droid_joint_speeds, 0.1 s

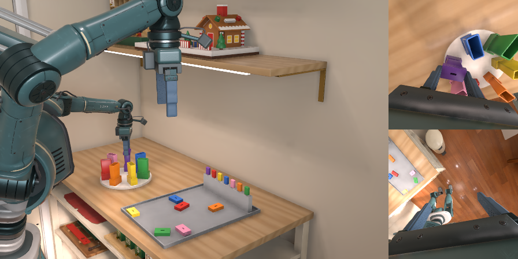R joints -16 144 43 78 -39 110 -153, 388 -283 540, 0 0 -100, 0 -100 0, 110. L joints 79 84 -92 60 -85 78 -36, 361 678 110, 0 1 -100, -20 -98 -1, 52. Torso joints 471. Base. Camera 245 -1128 737, 23 93 -28, 97 -24 -1

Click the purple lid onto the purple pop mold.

[0.00, 0.00, 0.00, 0.00, 0.00, 0.00, 0.00, 0.00, 0.00, 0.00, 0.00, 0.00, 0.00, 0.00, 0.00, 0.41, 0.000, 0.000, 0.000, 0.00]
